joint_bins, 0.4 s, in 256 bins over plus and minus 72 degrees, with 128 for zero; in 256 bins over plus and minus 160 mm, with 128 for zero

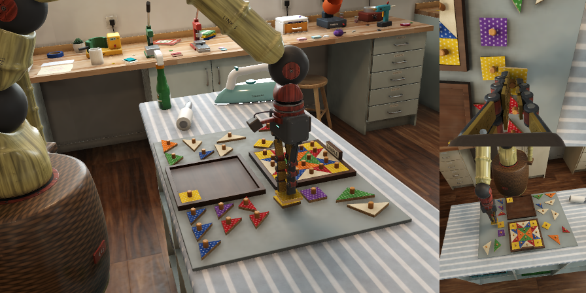R joints -9 26 26 83 -1 45 -20, 651 101 80, 0 -1 -100, 50 -86 1, 8. Torso joints 243. Base. Camera 684 -797 597, -19 89 -42, 98 17 -7

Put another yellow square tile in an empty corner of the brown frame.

115 115 134 144 128 120 141 0 128 128 128 128
